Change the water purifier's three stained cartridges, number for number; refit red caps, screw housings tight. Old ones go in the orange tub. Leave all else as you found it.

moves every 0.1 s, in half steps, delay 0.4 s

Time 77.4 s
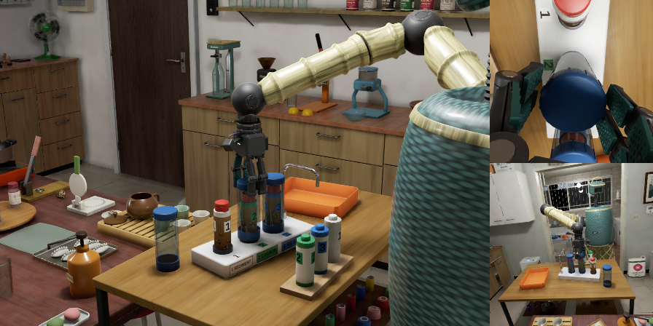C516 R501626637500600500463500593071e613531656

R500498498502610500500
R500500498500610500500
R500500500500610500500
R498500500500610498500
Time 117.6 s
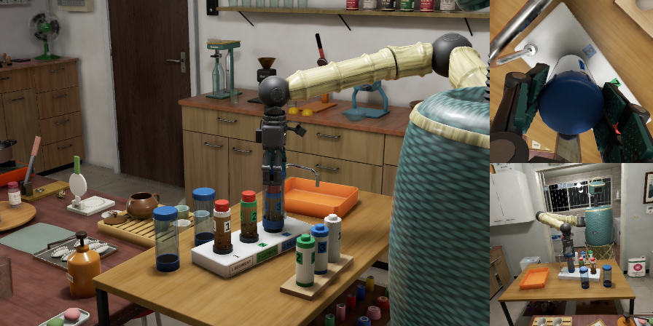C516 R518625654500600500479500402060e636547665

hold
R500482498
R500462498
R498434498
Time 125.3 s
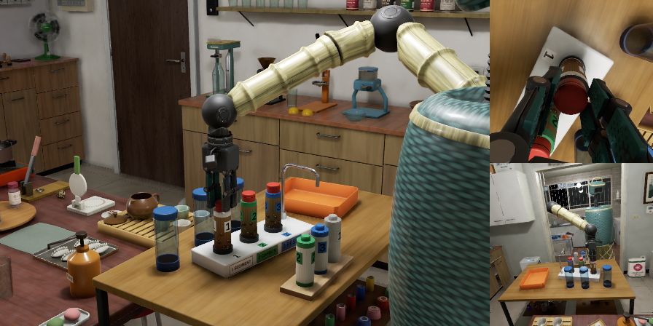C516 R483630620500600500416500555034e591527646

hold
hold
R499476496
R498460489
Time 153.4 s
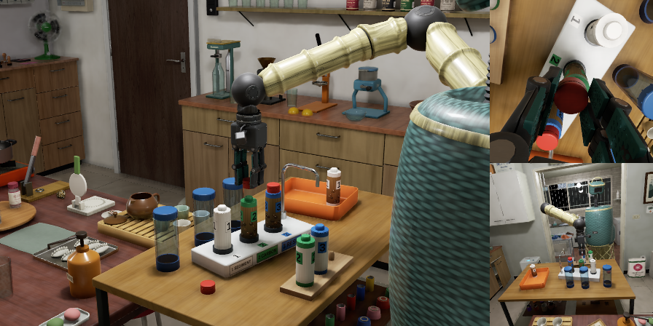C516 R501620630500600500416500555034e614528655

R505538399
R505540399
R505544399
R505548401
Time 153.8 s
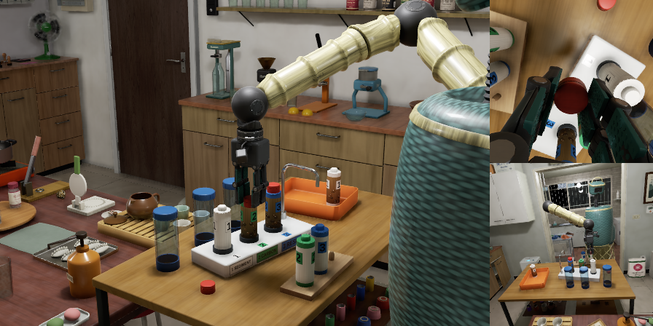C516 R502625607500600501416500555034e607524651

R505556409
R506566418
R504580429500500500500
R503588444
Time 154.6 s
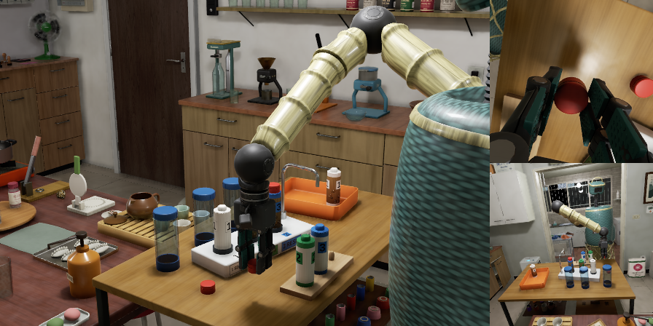C516 R504651568500600501416500555034e578527639

R500522498
R500514498
hold
hold
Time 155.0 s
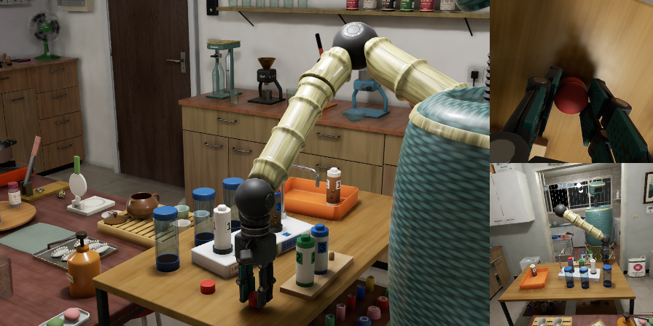C516 R504667565500600500416500555034e568537636

R502504500500500500520
hold
R500502500
hold
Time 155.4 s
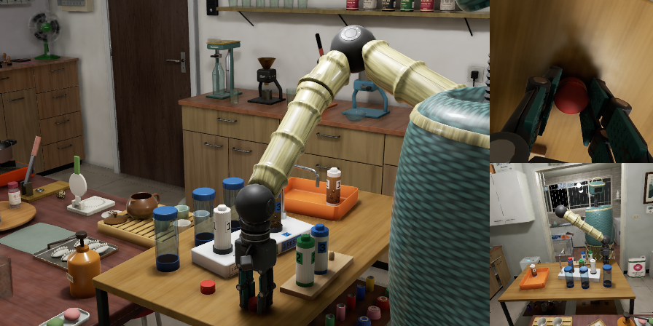C516 R504669564500600500416500555034e566539636

R500494500
R500476500
R500454502500500500508
R499426506
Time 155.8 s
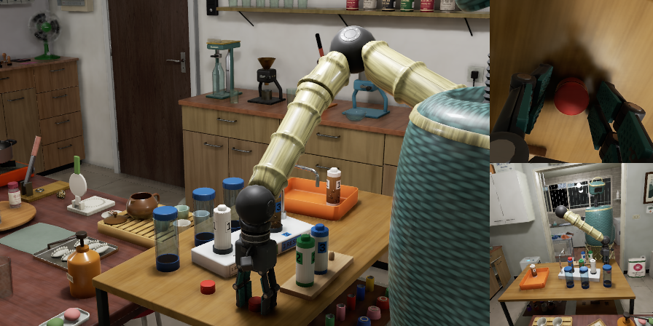C516 R504670564500600500416500554054e566539636

R500408512
R498406530
R497410548
R495422566
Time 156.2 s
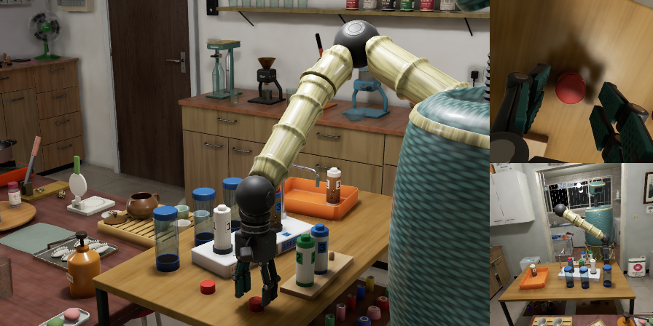C516 R504663565500600500416500554062e568536637

R495434580
R495446587
R494454593
R493462597
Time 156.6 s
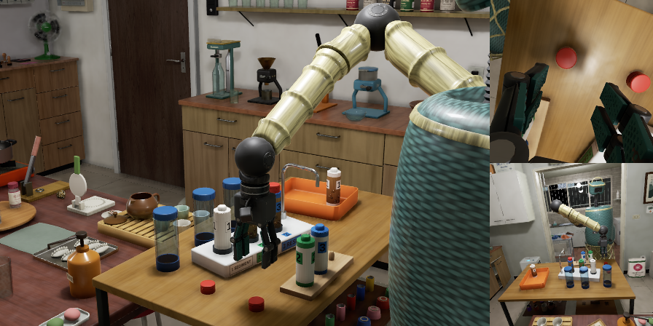C516 R504643573500600500416500554062e581526640

R495466599
R495470597
R493470598
R493472598
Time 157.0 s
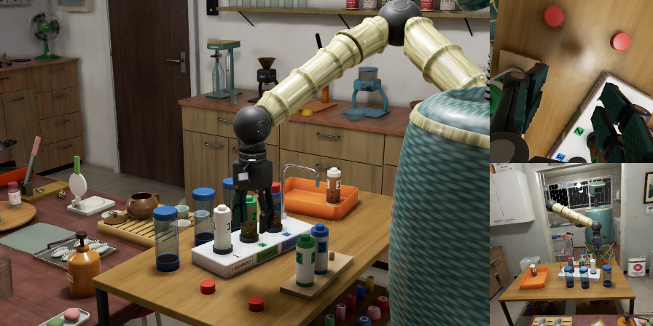C516 R502631592500600500416500554062e596523646

R495476601
R495488597
R495500589
R494514560
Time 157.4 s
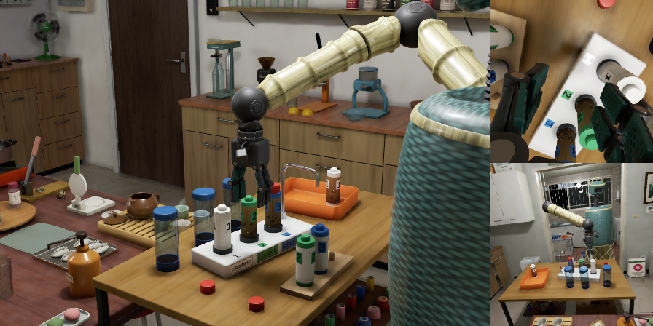C516 R501624614500600500416500554062e607525652

R497524528
R498518508
hold
hold
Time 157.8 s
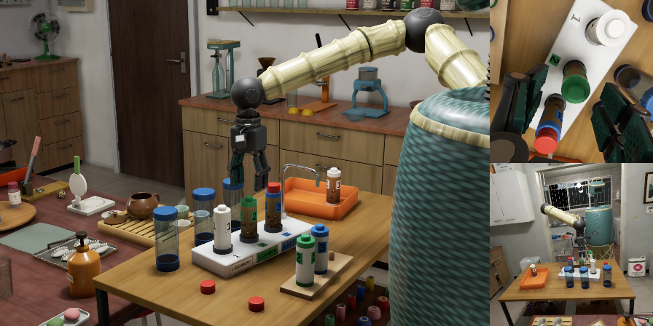C516 R501622635500600500416500554062e613529655

hold
R500518498
R500538498
R500554500
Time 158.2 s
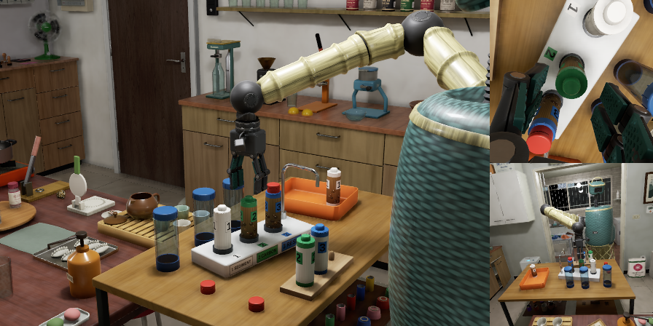C516 R500625637500600500416500555062e613531656

R500558500
R500546498
R500528498
R500512498
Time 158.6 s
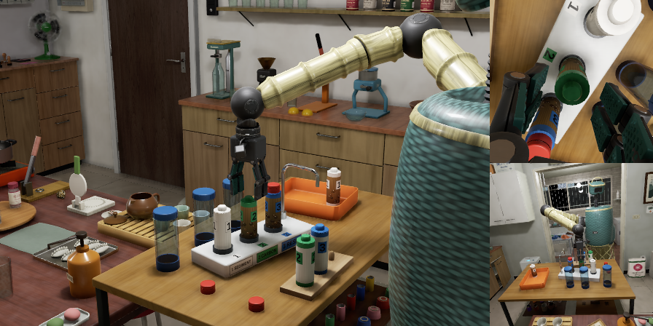C516 R500630637500600500416500554062e612533657

hold
hold
R498498500500500500460
R498498500500500500460
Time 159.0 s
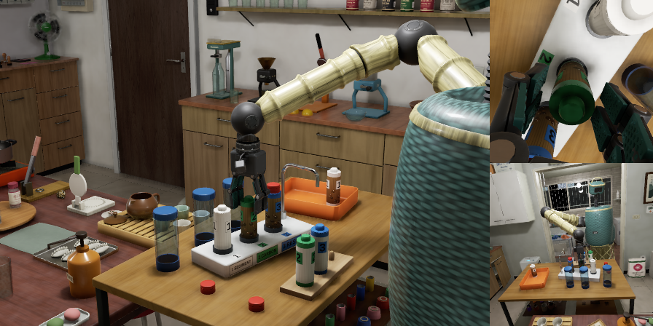C516 R500639637500600500416500555062e610537658

R500500498500500500460
R500500498500500500460
R500500498498500500490
R500500498498500498490
R500500498500500498490
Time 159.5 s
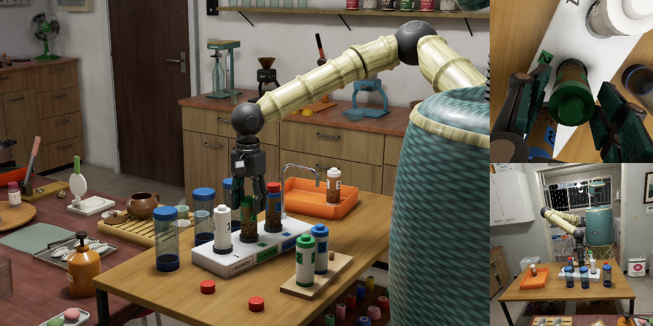C516 R500639637500600500416500555046e610537658

hold
hold
hold
hold
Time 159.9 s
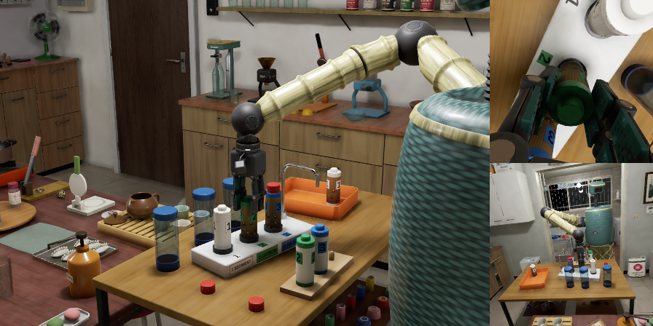C516 R500639637500600500416500555041e610537658

R502490498
R502480498
R502470498
R500462498
R500466498
R500464498
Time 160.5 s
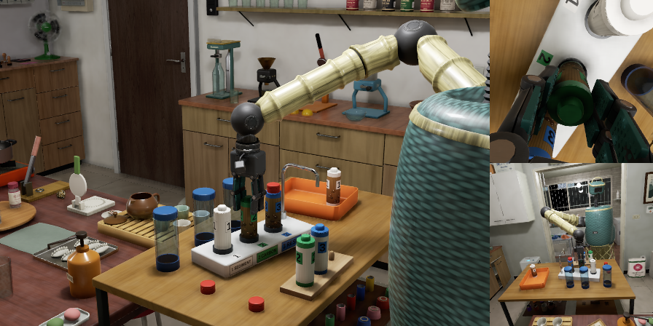C516 R500639637500600500416499555041e610537658

hold
hold
R502466498
R500448498
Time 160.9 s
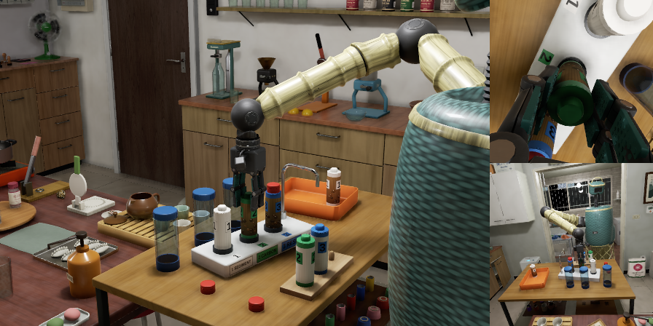C516 R500637637500600500416500554041e611536658

R500424498
R501408504
R498408522500500500500
R494424544
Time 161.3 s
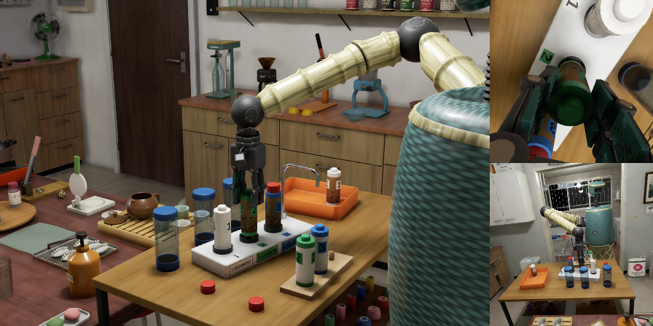C516 R500634637500600500416500554041e612535657

R491436568
R489446588
R487462599
R488478606
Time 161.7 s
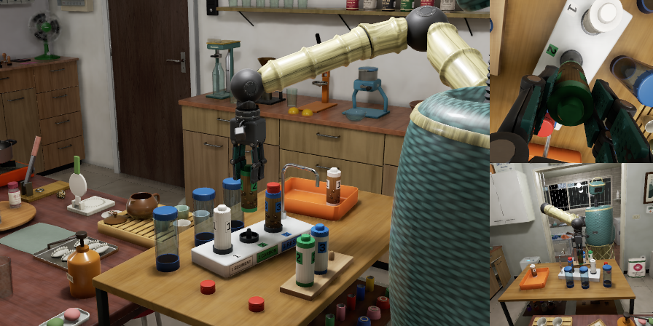C516 R500615639500600500416500555041e615528655

R487490609
R489496610
R495500607
R504502607
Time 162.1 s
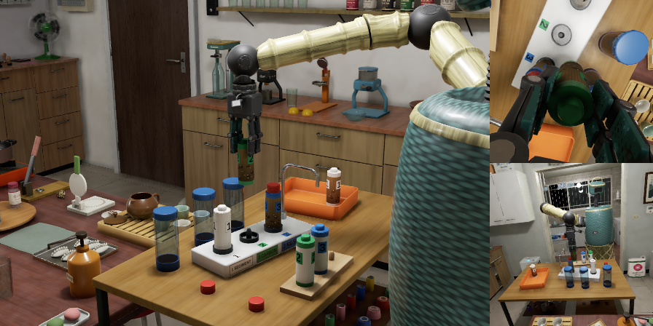C516 R498604654500600500416500555041e617528655

R518508607
R532512606
R549516595
R563520586
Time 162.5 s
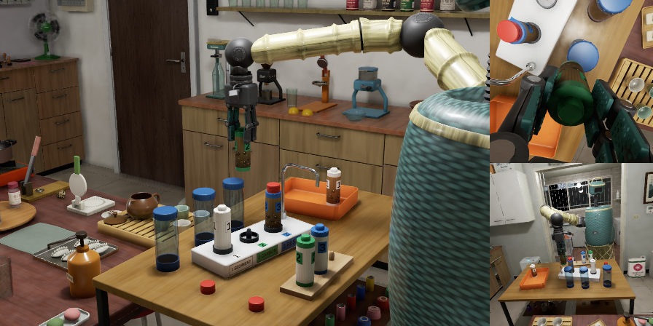C516 R496602681500600499416501555041e613533657

R575522574
R585524565
R589528556
R592528553
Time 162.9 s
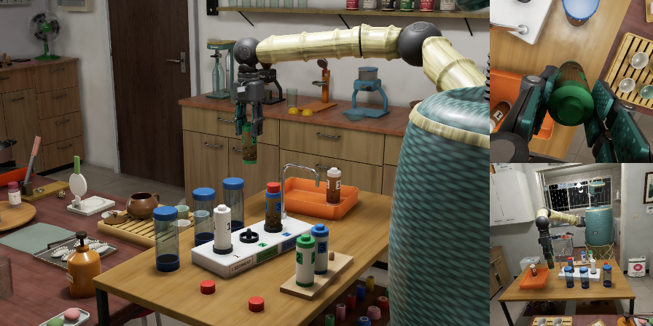C516 R501604701500600499416500555041e615539660

R592530549
R589534546
R587544545
R581556544
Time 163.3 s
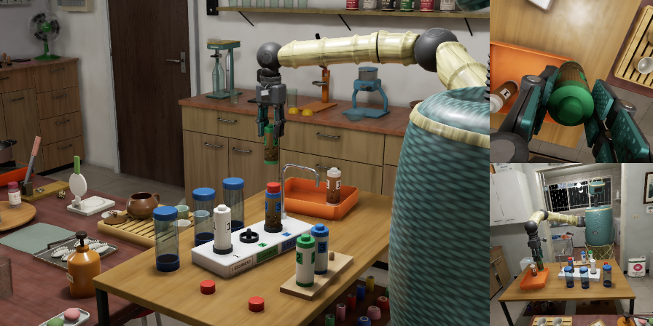C516 R521610718500600500416500555041e628543664

R566572535
R548586524
R524592511
R507586503
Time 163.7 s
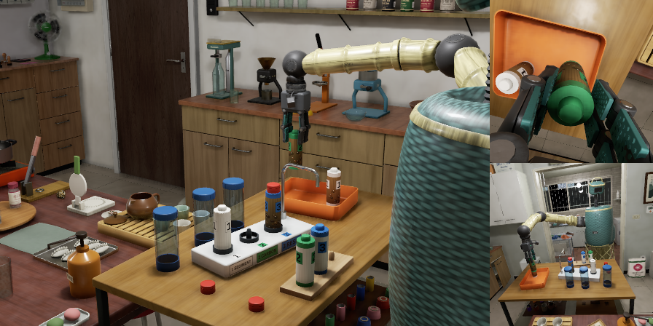C516 R541618729500600500416500555041e642548666

R500564498
R498540498
R500520498
R500512498
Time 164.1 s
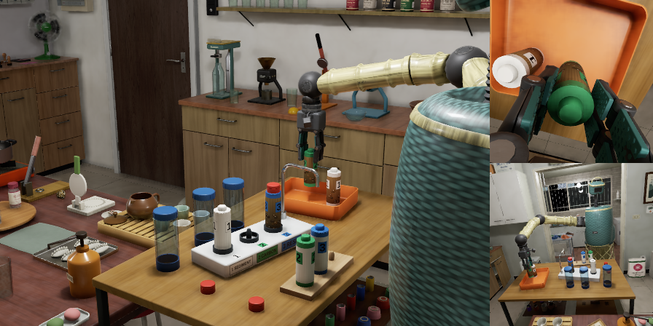C516 R552637735500600500416500555041e649556668

hold
R498502498
hold
hold
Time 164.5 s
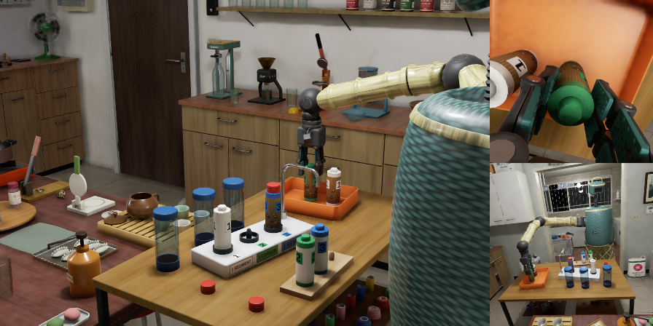C516 R552648735500600500416500555041e648561669

R500498500
hold
hold
R498498498
R498500498502500500520
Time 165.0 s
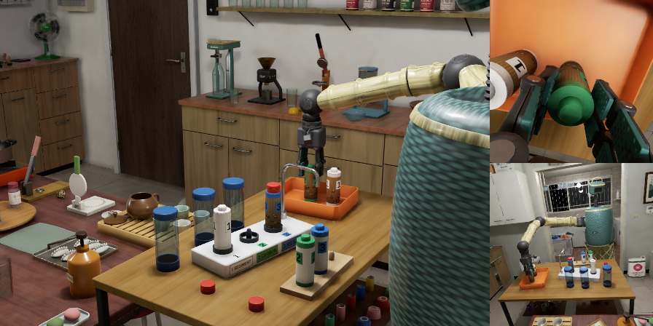C516 R552648735500600500416500555041e648561669

hold
hold
hold
hold
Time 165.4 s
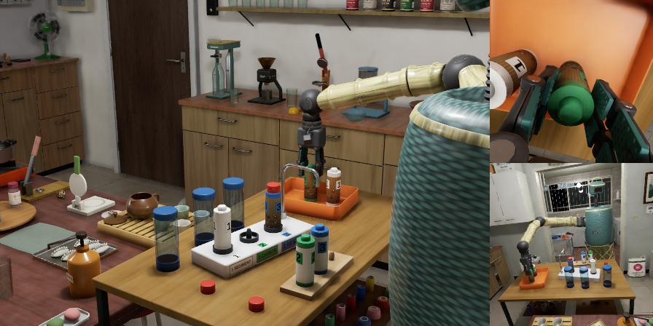C516 R552648735500600500416500555041e648561669

hold
hold
R498482498498500500500
R498458498
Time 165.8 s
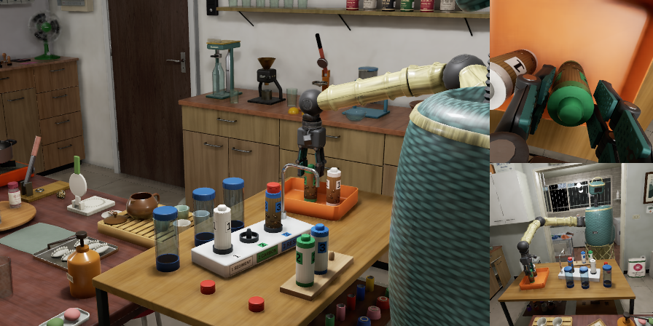C516 R552648735500600501416499555057e648561669

R497430495
R498410489
R494412466
R490424435
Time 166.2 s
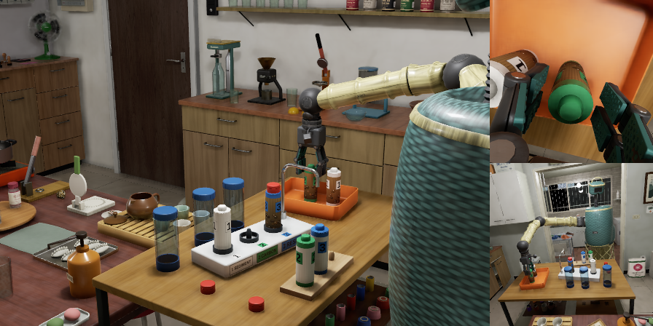C516 R552646735500600500416500555061e648561669

R489440412
R489450402
R487460398
R486466395
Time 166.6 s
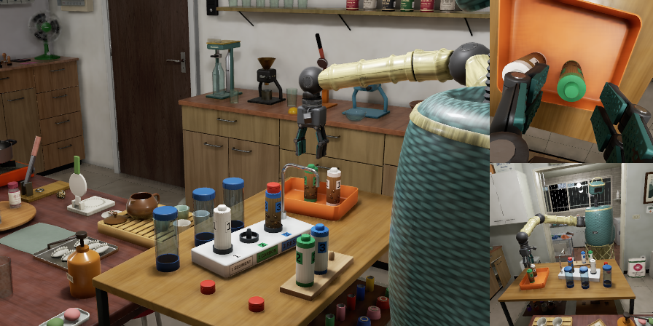C516 R551628730500600500416500555061e651553667

R486470395
R488470396
R488470394
R486472393
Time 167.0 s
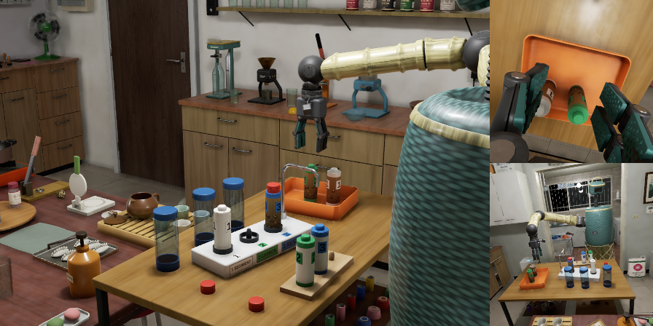C516 R548618709500600501416499555061e658545664

R487476391
R485484389
R487490391
R487496389
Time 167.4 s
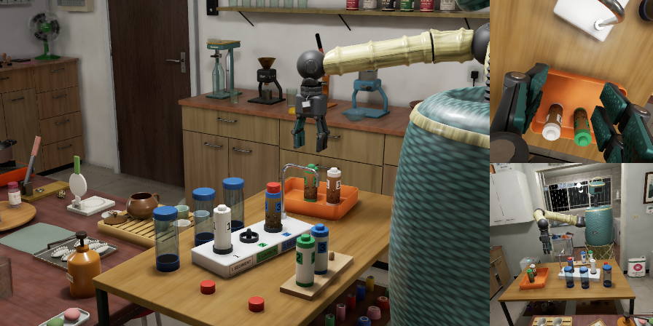C516 R546611687500600501416499555061e662539661

R485502391
R485508391
R487516391
R487524391e465494501
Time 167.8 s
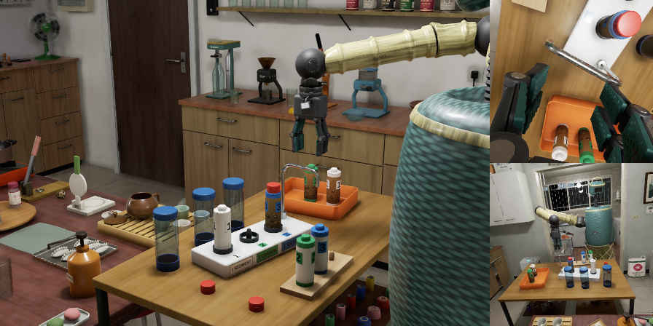C516 R543608663500600501416499555061e662534659

R487528391e457490500
R486530395e451488499
R488532396
R486534393
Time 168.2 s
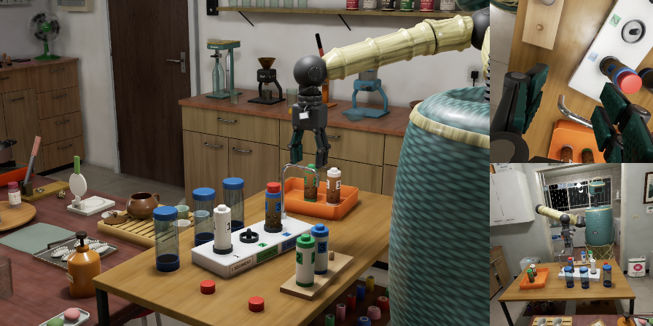C516 R540611640500600501416499555061e657529658

R486534395
R487534398
R489538402
R489542408
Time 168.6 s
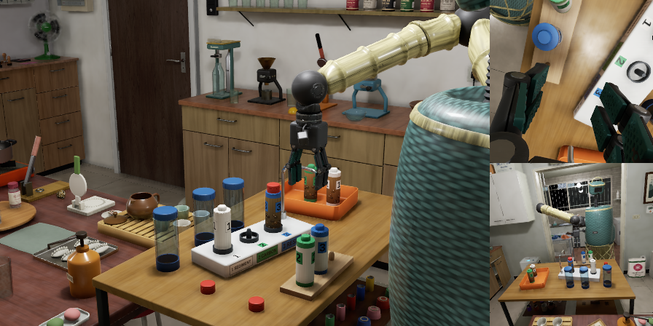C516 R537617617500600501416500555061e647526657

R491540431
R494534458
R498522479
hold
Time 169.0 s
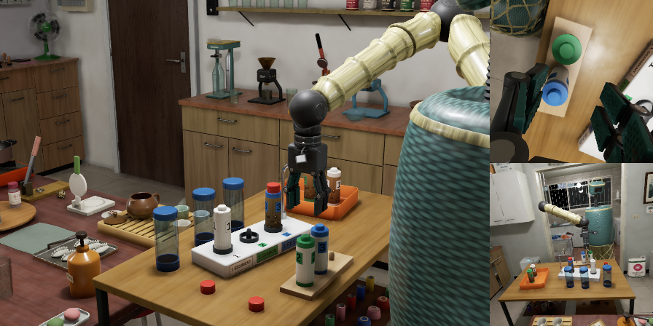C516 R535625595500600501416500555061e630522655

hold
hold
hold
hold
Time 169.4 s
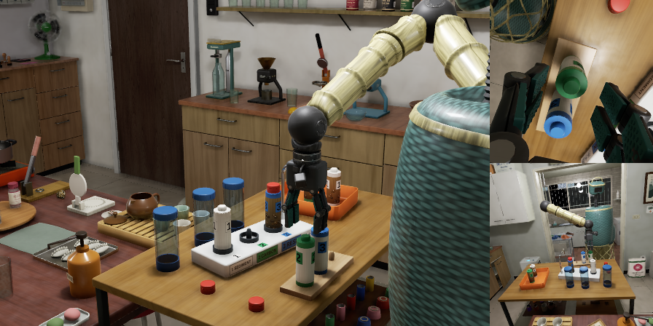C516 R534632587500600500416500555061e619523653

R500500502
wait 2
R498518498
R500538498
R500554498
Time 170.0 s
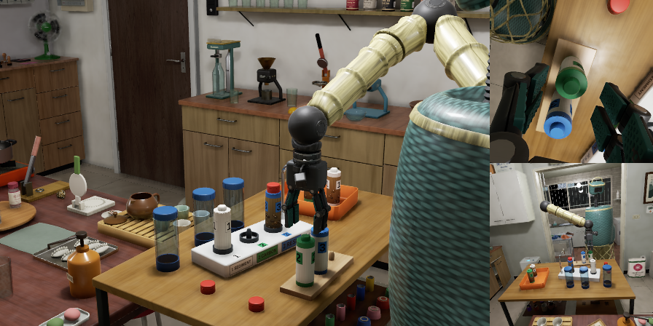C516 R533632587500600500416500555061e620523654

R500558500
R500546498
R500526500
R500512500
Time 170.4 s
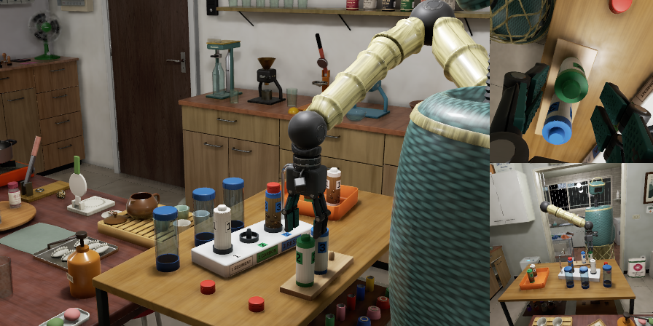C516 R533636587500600500416500555061e618525654

hold
hold
R500498498500500500460
R500498498500500500460
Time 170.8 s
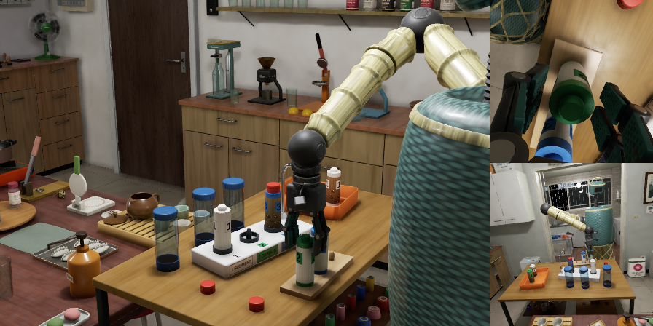C516 R533645587500600500416500555061e613529655

R500500500500500500460
R500500500500500500460
hold
hold
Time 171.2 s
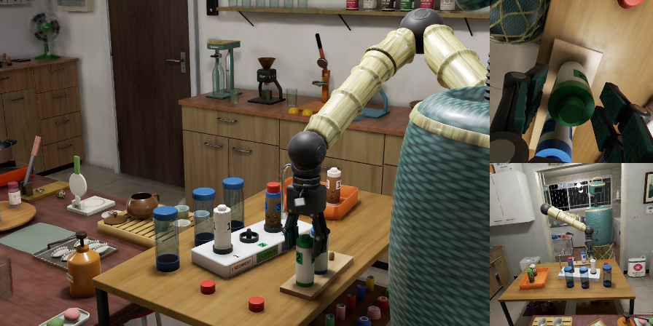C516 R534646587500600500416500555058e613530656

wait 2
R498482500e508498500
R498462500
R500442500
R498430502
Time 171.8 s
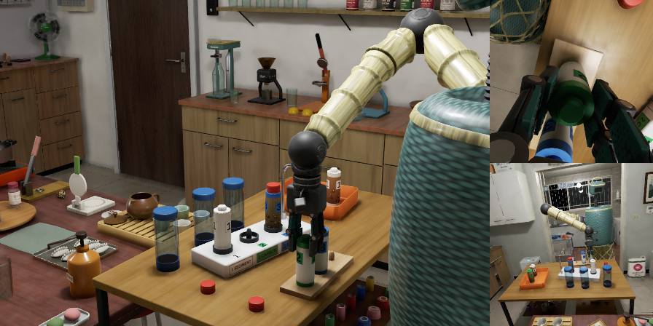C516 R534646587500600500416500555040e613529656

R486436518
R472452539
R458468561
R448476578
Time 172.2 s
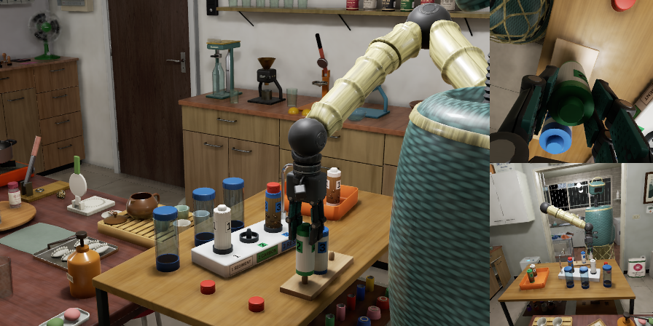C516 R533636587500600500416500555040e617526655

R445482581
R444484581
R444488581
R445490581
